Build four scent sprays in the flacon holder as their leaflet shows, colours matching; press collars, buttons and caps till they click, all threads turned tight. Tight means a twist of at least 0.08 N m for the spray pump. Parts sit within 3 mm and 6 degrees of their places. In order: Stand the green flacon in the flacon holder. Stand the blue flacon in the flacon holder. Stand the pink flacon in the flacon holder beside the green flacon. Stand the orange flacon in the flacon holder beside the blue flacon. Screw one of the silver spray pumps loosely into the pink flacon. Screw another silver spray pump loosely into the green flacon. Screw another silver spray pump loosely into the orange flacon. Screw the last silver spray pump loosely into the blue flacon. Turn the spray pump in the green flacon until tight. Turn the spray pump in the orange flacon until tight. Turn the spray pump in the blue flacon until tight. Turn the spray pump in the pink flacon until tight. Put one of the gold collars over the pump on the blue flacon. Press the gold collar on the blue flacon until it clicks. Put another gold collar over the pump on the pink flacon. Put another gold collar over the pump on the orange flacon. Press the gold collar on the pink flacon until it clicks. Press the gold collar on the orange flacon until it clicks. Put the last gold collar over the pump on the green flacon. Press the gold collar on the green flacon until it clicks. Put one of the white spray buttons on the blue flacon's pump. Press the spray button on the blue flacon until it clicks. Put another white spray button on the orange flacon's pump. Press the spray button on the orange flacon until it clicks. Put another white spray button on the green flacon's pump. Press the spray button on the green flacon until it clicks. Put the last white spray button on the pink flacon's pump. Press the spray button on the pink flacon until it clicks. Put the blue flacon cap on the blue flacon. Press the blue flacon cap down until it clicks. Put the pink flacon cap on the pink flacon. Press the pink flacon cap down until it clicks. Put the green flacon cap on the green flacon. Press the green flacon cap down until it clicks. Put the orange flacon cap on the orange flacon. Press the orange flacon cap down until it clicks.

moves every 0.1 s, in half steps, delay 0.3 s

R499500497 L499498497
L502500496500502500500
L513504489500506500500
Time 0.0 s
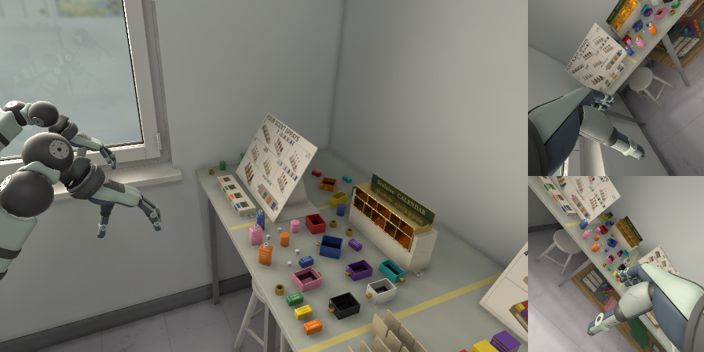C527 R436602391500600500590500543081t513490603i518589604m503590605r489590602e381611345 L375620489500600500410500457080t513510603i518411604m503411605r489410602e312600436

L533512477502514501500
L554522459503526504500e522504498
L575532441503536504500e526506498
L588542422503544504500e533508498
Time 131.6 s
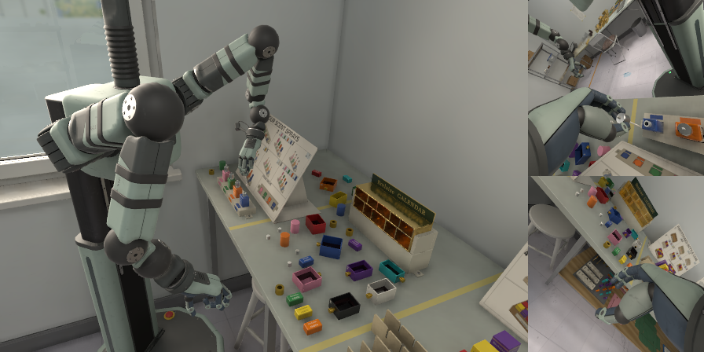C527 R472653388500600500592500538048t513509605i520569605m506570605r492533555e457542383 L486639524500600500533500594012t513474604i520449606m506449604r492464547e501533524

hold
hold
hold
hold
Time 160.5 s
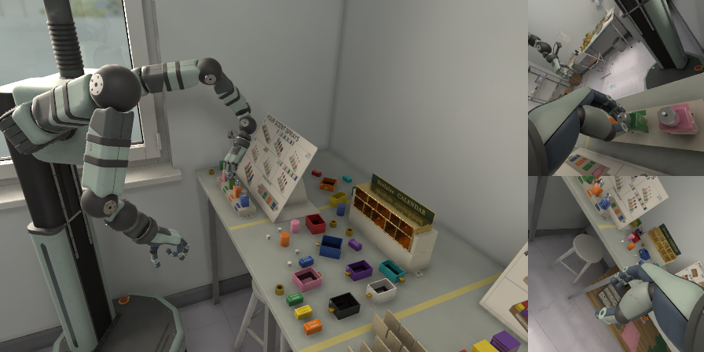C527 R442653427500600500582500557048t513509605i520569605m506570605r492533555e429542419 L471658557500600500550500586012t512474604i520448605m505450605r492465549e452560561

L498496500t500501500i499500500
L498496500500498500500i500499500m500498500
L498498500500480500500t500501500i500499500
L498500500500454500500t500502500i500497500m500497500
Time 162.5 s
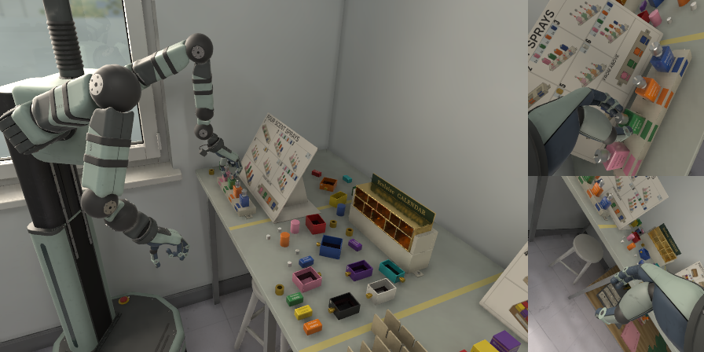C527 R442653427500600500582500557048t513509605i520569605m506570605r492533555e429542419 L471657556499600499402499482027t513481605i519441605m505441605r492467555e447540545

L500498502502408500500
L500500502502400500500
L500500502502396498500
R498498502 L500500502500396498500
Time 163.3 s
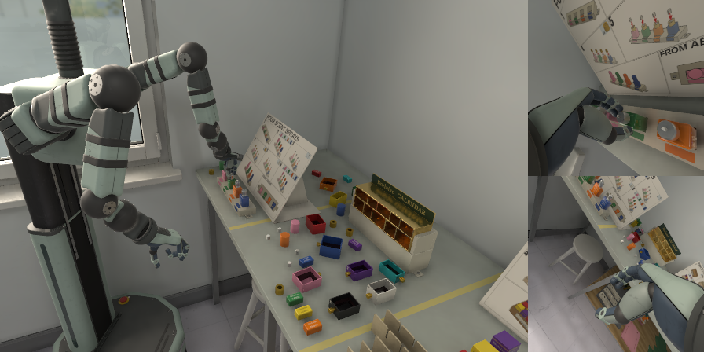C527 R442653427500600500582500557048t513509605i520569605m506570605r492533555e429542419 L471657556501600500495500400027t513481605i519441605m505441605r492467555e446545529

L498500502500396502500
L498500502500398502500
L498500502500396500500
L498500502498396500500
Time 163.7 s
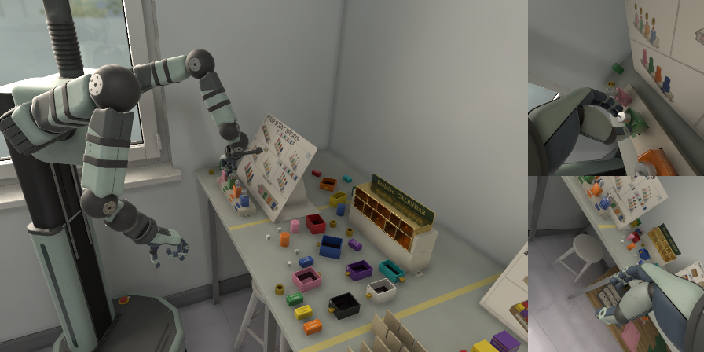C527 R442653427500600500582500557048t513509605i520569605m506570605r492533555e429542419 L472657556500600500565500424027t513481605i519441605m505441605r492467555e451552539

L498500502498402500500
L496500502500418500500
L496498502500442500500
L496498500500470500500
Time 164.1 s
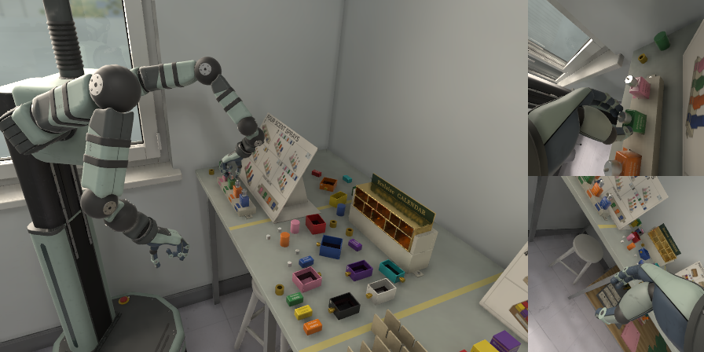C527 R443653427500600500582500557048t513509605i520569605m506570605r492533555e429542419 L472657556500600500599500489027t513481605i519441605m505441605r492467555e453559555

hold
hold
hold
hold
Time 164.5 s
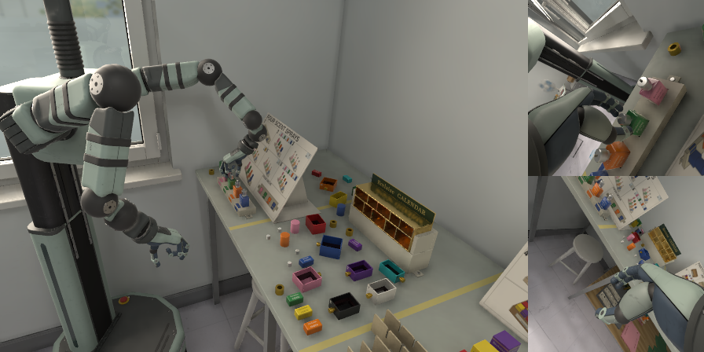C527 R442652427500600500582500557048t513509605i520569605m506570605r492533555e429542419 L472657556499600500599501517027t513481605i519441605m505441605r492467555e452561564

hold
L498500500500502500500t500496499i501502500m500502500
L498500500500504500500t500494499i501504500m500504500
Lt500495500m500504500
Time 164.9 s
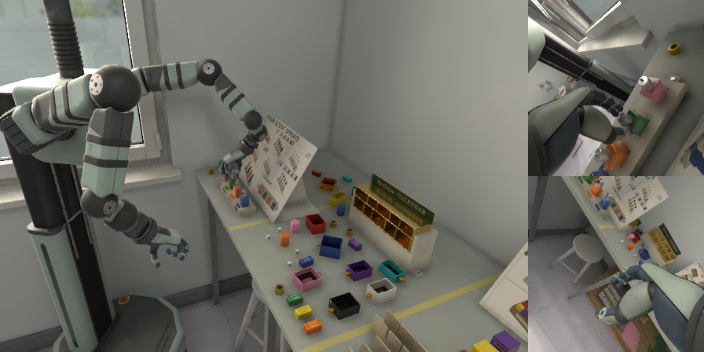C527 R442653427500600500582500557048t513509605i520569605m506570605r492533555e429542419 L472657556499600500599501516027t513481605i519441605m505441605r492467555e452561564

Li500504500m500504500
Lt500497500i500504500m500504500
Lt500499500i500502500m500502500
Lt500494498i499502499m500502499
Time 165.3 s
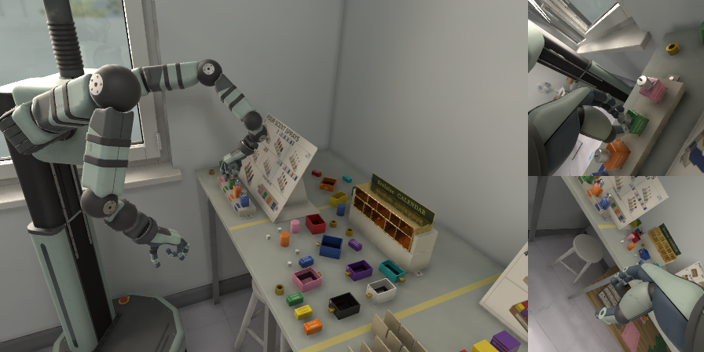C527 R442653427500600500582500557048t513509605i520569605m506570605r492533555e429542419 L472657556499600500599501514018t513476604i520445605m505445605r492467555e452561563

L498500500500504498500t501486495i499506498m500505497r500500498
L496500500500524498500t502479492i498510497m499509496
L496498500500548500500r500500497
L496498498500572500500t502489497i499508498m500504499
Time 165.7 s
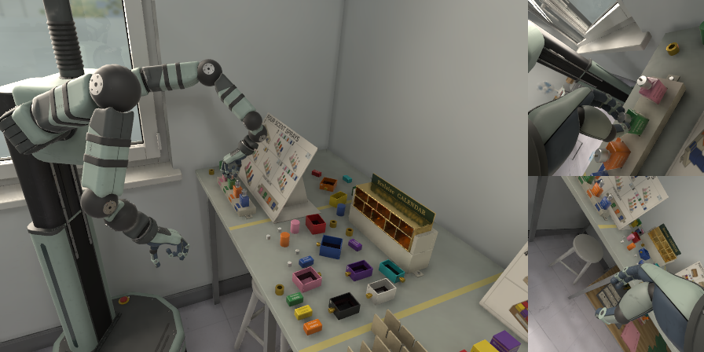C527 R442653427500600500582500557048t513509605i520569605m506570605r492533555e429542419 L472658556500600500599500513012t512473603i520446605m505448604r492467555e452561563

L496498498500588500500i499509497r500500498
L496496498500596500500m500503499r500500498
L496496500500598500500t501488496i498510497m500504499r500500498
L496498502500598500500e484468429
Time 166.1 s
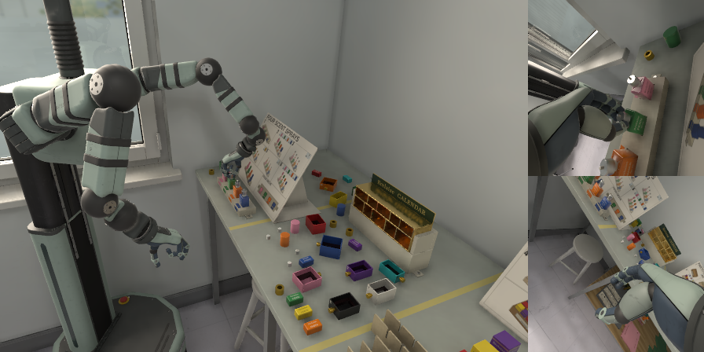C527 R443653427500600500582500557048t513509605i520569605m506570605r492533555e429542419 L472657556500600500594500466010t513471604i520446605m505450604r492467552e453557550

L494498503500598500500t501487496r500500498
L494498503500596498500
L496498502500596498500
L498498502500598500500r500499499
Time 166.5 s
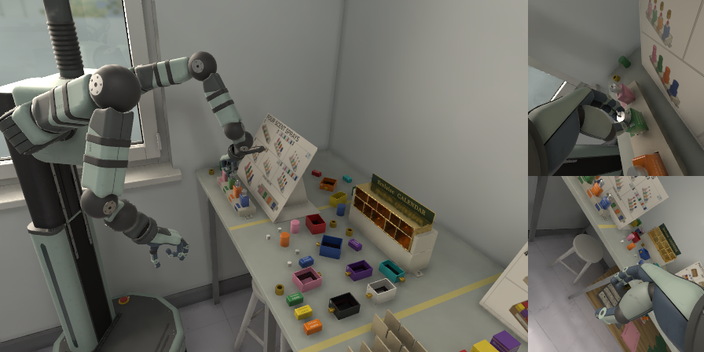C527 R442653427500600500582500557048t513509605i520569605m506570605r492533555e429542419 L471657556499600500549500413010t513472604i520447605m505451604r492466550e450550536

L498498502500596500500
L498500502500598500500
L498500500498596498500
L498500500498596498500t500487496r500499499
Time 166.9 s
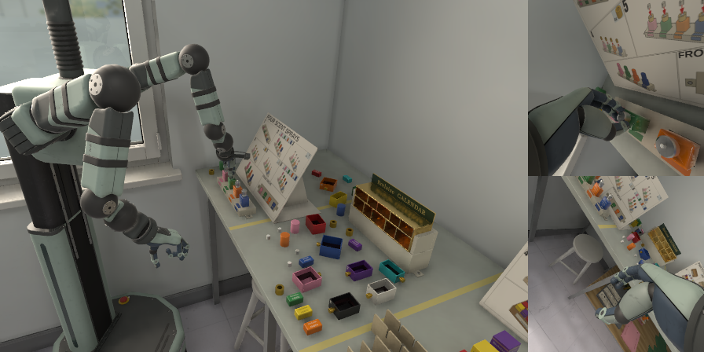C527 R442653427500600500582500557048t513509605i520569605m506570605r492533555e429542419 L471657556500600500480500402010t513472604i520447605m505451604r492466548e446544528

L498498502498594500500t500486495i499510497
L498498502500586500500t500487495
L498500502500578498500r499499500e511492553
L498500500498570498500
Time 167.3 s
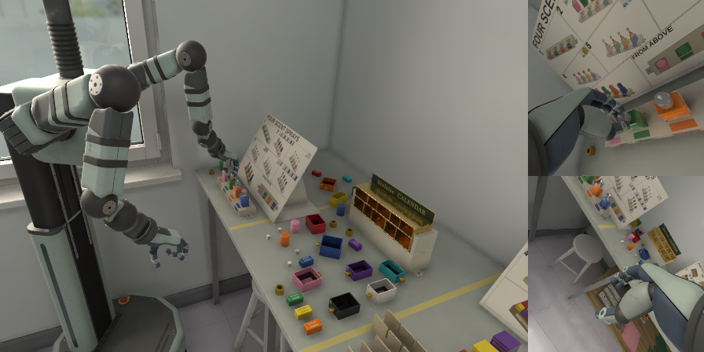C527 R442653427500600500582500557048t513509605i520569605m506570605r492533555e429542419 L471658556499600500422500437010t513472604i520447605m505451604r492465547e445542530

L500500500498566500500t501486495i498510497m500504498r500499500e509496584
L500498500500566500500t501483494i498511496m500505498
L500498500500568500500t502481493i498512496m500506498
L500498500498574500500m500506497
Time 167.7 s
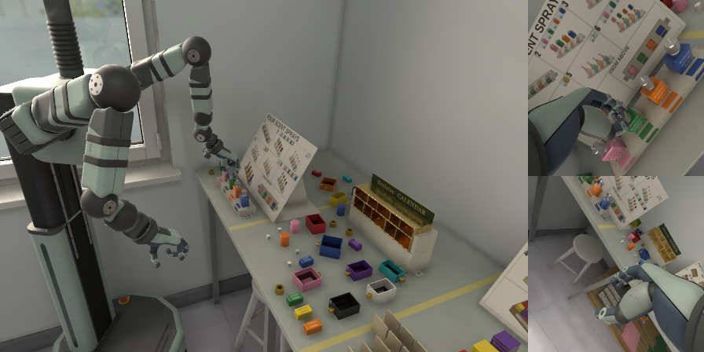C527 R442653427500600500582500557048t513509605i520569605m506570605r492533555e429542419 L471658557500600500401500485010t512472604i521447605m505451604r491464547e447541544

L500498498498582500500i497513496
L500498498498590498500t502483493i497512496
L500498498498596498500t501485494i498511496m499505498
L500498498500598500500t501488496i498510497m500503499
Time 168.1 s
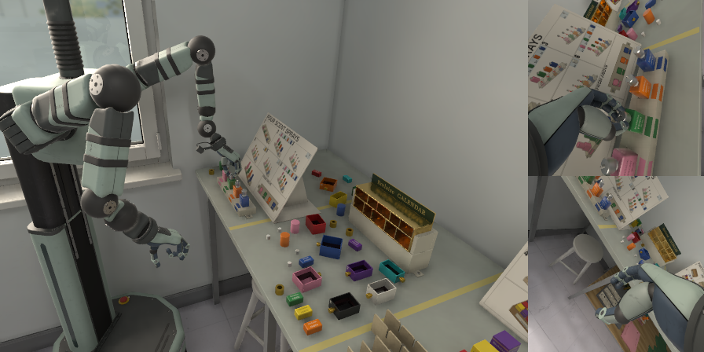C527 R442653427500600500582500557048t513509605i520569605m506570605r492533555e429542419 L471658557500600500407500537009t512471604i521447605m505451604r492463547e447543561

L500500498500598500500t501491497i498509497m500502499
L498500498500598500500
L498498498500598500500
L498498498500598500500t501489496
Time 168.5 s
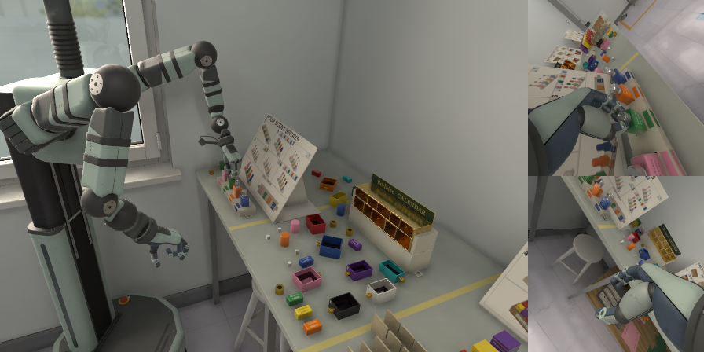C527 R442653427500600500582500557048t513509605i520569605m506570605r492533555e429542419 L472658557500600500452500588010t512471604i520447605m505451604r492463547e449549566

L498498496500596500500t501487496i499510497
L496500496500584500500
L496498498500568500500
L496498498500540500500m500503499e502514502
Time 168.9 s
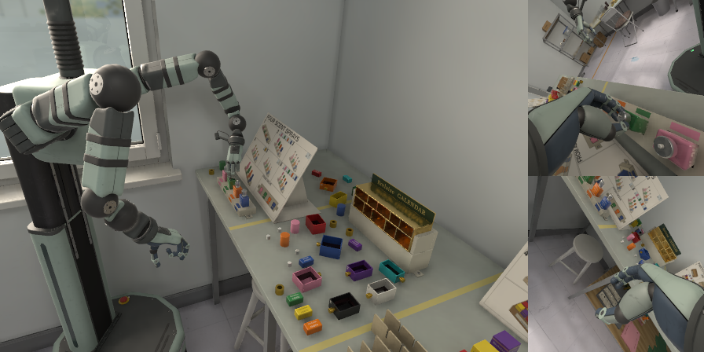C527 R443653427500600500582500557048t513509605i520569605m506570605r492533555e429542419 L472658557500600500513500599010t512472604i520447605m505451604r492463547e451555564

L496498498500516500500t502488496
hold
hold
L498498500t502490497i498509497m500502500
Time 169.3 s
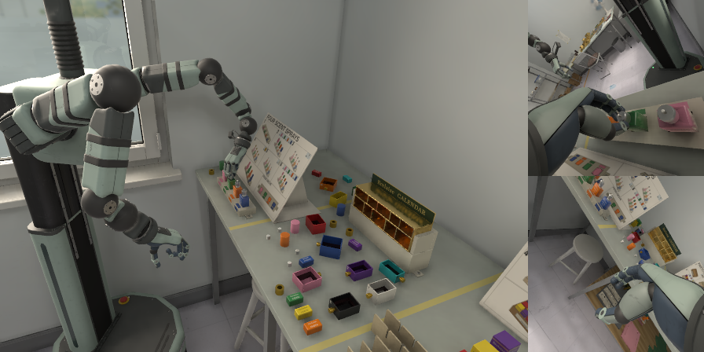C527 R443653427500600500582500557048t513509605i520569605m506570605r492533555e429542419 L472658557500600500552500585010t512471604i520447605m505451604r492463547e452560562

Lt501495499i499504499m500501500
L498496500t499500500i501500500m500500499
Lt500500499i500499500m500499500
L498498500500496500500t500500499m500499500
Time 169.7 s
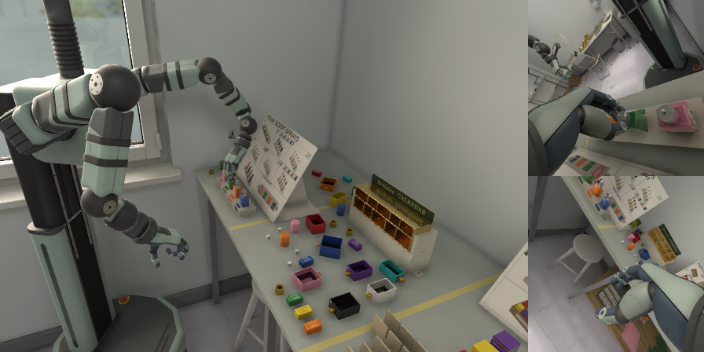C527 R442653427500600500582500557048t513509605i520569605m506570605r492533555e429542419 L472658557500600500552500585010t512472604i520447605m505451604r492463547e452560562

L498500500500474500500t500501500i499499500m500499500
L496500500500448500500i500499500m500498500
L496498500500424500500t500506500i500495499m500494500r500500501
L496498500500406500500t501506500m500493500r500501504
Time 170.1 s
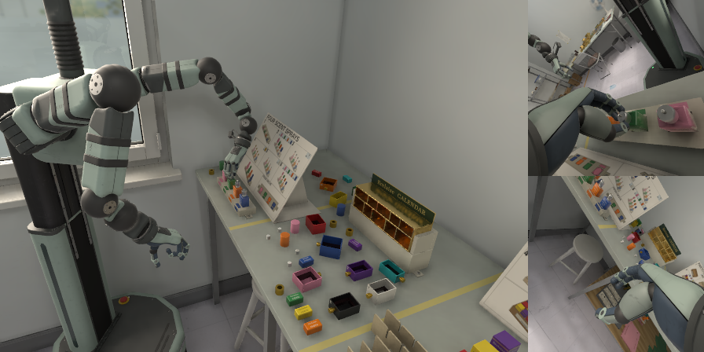C527 R443653427500600500582500557048t513509605i520569605m506570605r492533555e429542419 L472658557500600500545500589014t512473604i520445606m505449604r492463547e452559563

L496498500500398500500i500497500m500494501r500502505
L496498500500394500500r500502506
L498498500500396500500
L498498500500396500500r500501503
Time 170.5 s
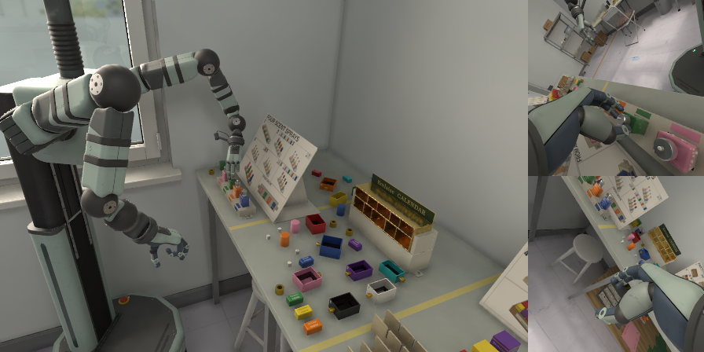C527 R442653427500600500582500557048t513509605i520569605m506570605r492533555e429542419 L472658557500600500483500599025t512479604i520440605m505442604r492465550e449551568

L496498500502398500500e496474480
L496498500502398500500
L498498498502410500500
L498498498500422500500
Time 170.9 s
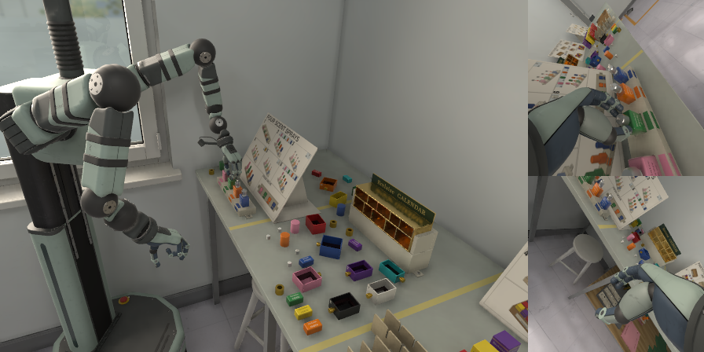C527 R442652427500600500582500557048t513509605i520569605m506570605r492533555e429542419 L471658557499600500420500560026t513480604i520440605m505441605r492466555e446544568

L498498500500430498500
L496498500500432500500
L496498500500434500500
L498498500502434500500
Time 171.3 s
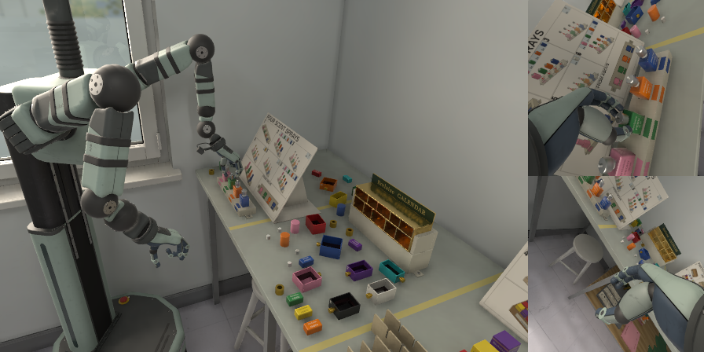C527 R442653427500600500582500557048t513509605i520569605m506570605r492533555e429542419 L471658557500600500400500504026t513480604i520440605m505441605r492466555e447541556

L498500500502428500500
L500498502502418500500
L500498502502408500500
L500498504502400500500
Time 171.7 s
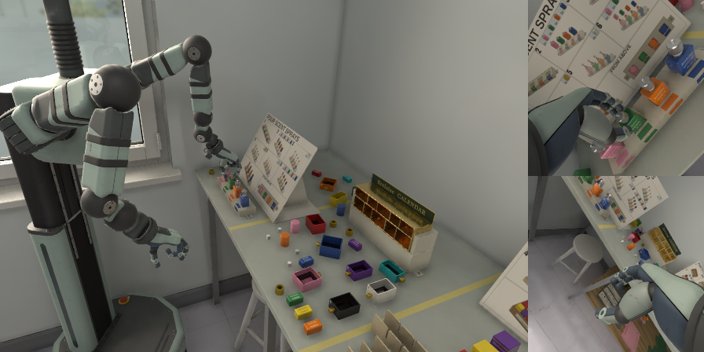C527 R442653427500600500582500557048t513509605i520569605m506570605r492533555e429542419 L471658556499600500410499457026t513480604i520440605m505441605r492466555e447541537

L500500502502396498500
L500500502500394498500
L498500502500394500500
L498500502500396500500
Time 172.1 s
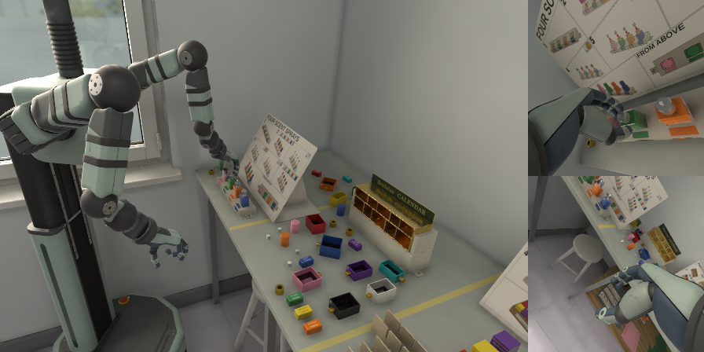C527 R442653426500600500582500557048t513509605i520569605m506570605r492533555e429542419 L471657556500600500450500414026t513480604i520440605m505441605r492466555e445543530

L498500500500394500500
L498500500500394502500
L498500502500404502500
L498500502500420500500
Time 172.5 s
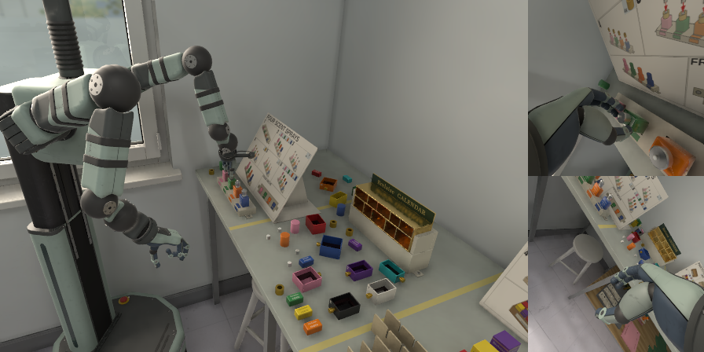C527 R442653427500600500582500557048t513509605i520569605m506570605r492533555e429542419 L471658556501600500534500406026t513480604i520440605m505441605r492466555e449549535

L498498500500446500500
L496498500500472500500
hold
hold
